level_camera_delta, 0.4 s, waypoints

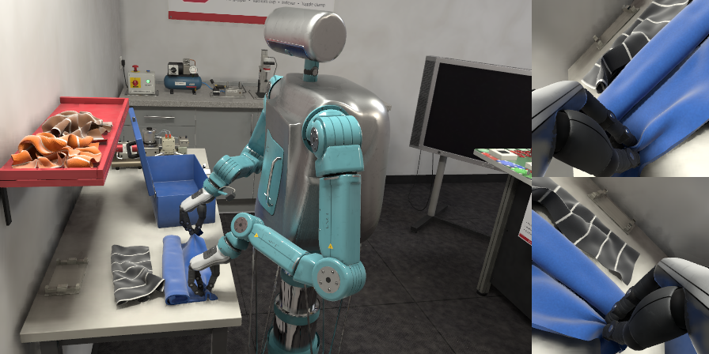R -181 699 1265, 1 100 0, -98 1 -18, 0, tips 15 38 125, 20 52 126, 5 51 125. L -122 750 1036, -3 100 -1, 98 3 18, 2, tips 15 -33 125, 21 -50 126, 4 -51 126. Base. Camera 768, 2 37 93, 100 -6 0

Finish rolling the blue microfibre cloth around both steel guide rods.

R500500500501499501500t503522491i500484493m500495497 L496477497500500500498t503473491i498515493m501509496 B499500500
